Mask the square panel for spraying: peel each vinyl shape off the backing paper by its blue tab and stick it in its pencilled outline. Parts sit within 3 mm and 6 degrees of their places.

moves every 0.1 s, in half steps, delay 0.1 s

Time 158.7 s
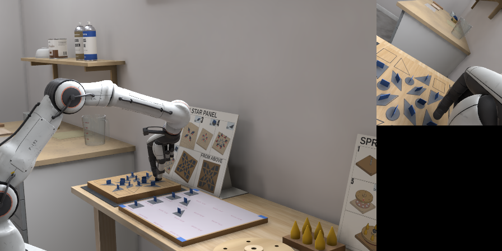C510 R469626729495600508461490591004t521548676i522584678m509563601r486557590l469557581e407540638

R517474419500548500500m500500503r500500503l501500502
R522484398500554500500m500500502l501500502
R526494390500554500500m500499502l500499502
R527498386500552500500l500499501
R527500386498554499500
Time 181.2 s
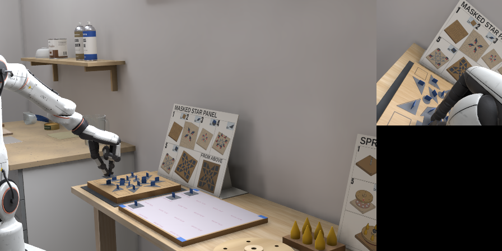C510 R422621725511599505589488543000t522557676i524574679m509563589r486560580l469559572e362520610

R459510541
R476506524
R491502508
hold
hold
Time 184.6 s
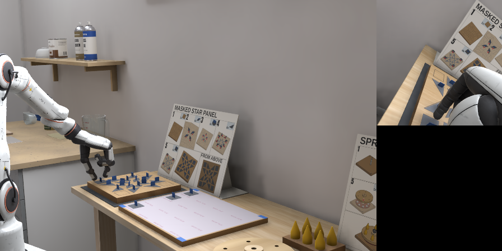C510 R415626733509599506590489542009t521543677i522584678m509562602r486557590l470555584e363521619

R540472432t500503500
R554486407
R563494393
R567498386
R565500387498500499500
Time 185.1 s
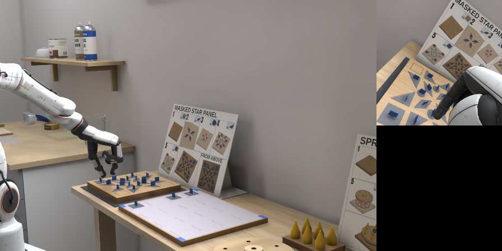C510 R426620713508599506590490543004t521548677i522584678m509562605r486557593l470555585e358520601

R565502387
R565504387
R559510401498500499500
R552518412
R547522421497500497500
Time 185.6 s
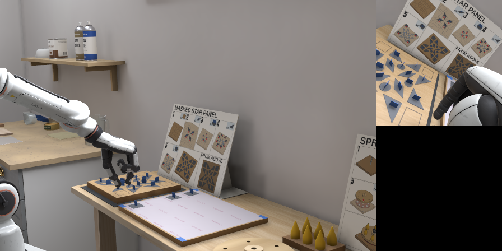C510 R443621684508599507589490543004t521548677i522584678m509562605r486557593l470555585e345523590

R540522432
R533518444
R526512454
R516504472
hold
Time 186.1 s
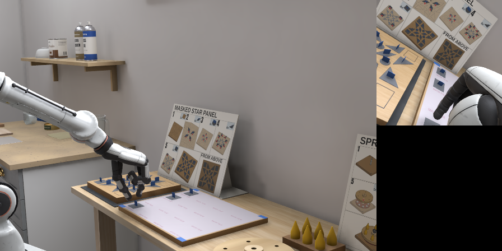C510 R452626668509599506589489544004t521548677i522584678m509562605r486557593l470555585e341523593

hold
hold
R502510501t500505500i501495500
R502520501498500499500
R502522501t500505500i501495500
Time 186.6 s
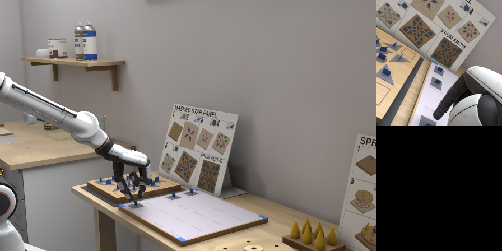C510 R454627666509599506589489543002t521550677i522583678m509562605r486557593l470555585e341523594

R500514500t500505500i500495500
R500506500t500505500i500495500
Rt500505500i501495500
Rt500503499i501497499
Rt500506497i501494497m500499496r500500497l501501497
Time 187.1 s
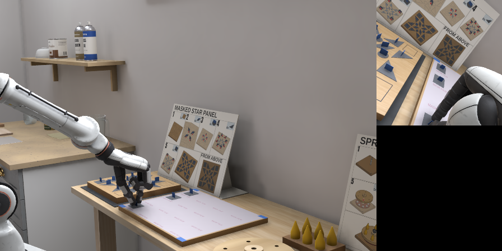C510 R454631666510599505589489544000t522556677i523576679m509562605r486557593l470555585e343522595

Rt501509496i501491496r500500496l501501496
Rm500500495r500500496
Rt501509497m500500495r500500496l501501496
R501496498r500500496
R501490498m500500496r499501496l500501497
